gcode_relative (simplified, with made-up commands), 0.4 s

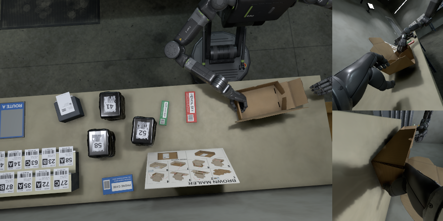R 541 -106 28, 75 10 -66, -13 99 1, 3, tips 18 39 123, 16 57 124, 3 57 123, -12 55 121, -27 56 109. L 462 294 112, 20 -59 -78, -26 74 -62, 49, tips 15 -15 125, 21 -79 125, 4 -80 125, -12 -80 121, -28 -82 109. Base. Camera 722 -518 1339, -15 1 -99, 7 100 0

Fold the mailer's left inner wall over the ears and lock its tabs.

T1 G91 G1 X1.3 Y0.1 Z-4.8 A-0.4 B-0.3 C-1.9 S0.0
T2 G91 G1 X-5.0 Y5.9 Z-17.6 A-0.3 B-0.2 C0.2 S49.6
